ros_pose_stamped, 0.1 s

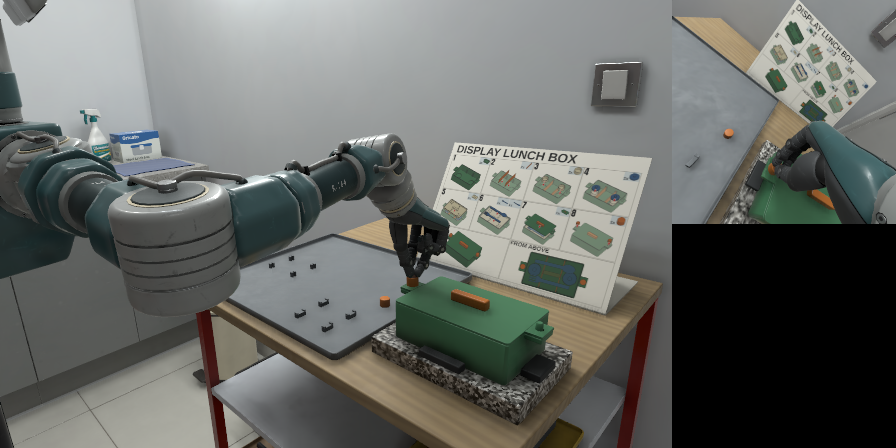R 443 -486 126, 0 0 -100, 99 -13 0, 0, tips 15 42 124, 24 50 125, 6 51 125, -10 41 61, -21 40 55. Base. Camera -191 -855 434, 73 61 -30, 63 -78 -4
pose: {position: {x: 0.4434, y: -0.4861, z: 0.1260}, orientation: {x: 0.750, y: 0.661, z: 0.002, w: 0.001}}
gripper: {position: 0.0000}
thumb: {thumb_x: 0.0149, thumb_y: 0.0419, thumb_z: 0.1239}
index: {index_x: 0.0239, index_y: 0.0495, index_z: 0.1251}
middle: {middle_x: 0.0059, middle_y: 0.0507, middle_z: 0.1246}
ring: {ring_x: -0.0099, ring_y: 0.0405, ring_z: 0.0607}
little: {little_x: -0.0210, little_y: 0.0397, little_z: 0.0549}
base: {forward: 0.0000, left: 0.0000, turn_left: 0.000}

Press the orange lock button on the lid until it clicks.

pose: {position: {x: 0.4367, y: -0.4892, z: 0.1079}, orientation: {x: 0.750, y: 0.661, z: -0.007, w: -0.009}}
thumb: {thumb_x: 0.0169, thumb_y: 0.0560, thumb_z: 0.1188}
index: {index_x: 0.0219, index_y: 0.0438, index_z: 0.1222}
middle: {middle_x: 0.0059, middle_y: 0.0459, middle_z: 0.1215}
ring: {ring_x: -0.0099, ring_y: 0.0416, ring_z: 0.0582}
little: {little_x: -0.0208, little_y: 0.0406, little_z: 0.0536}
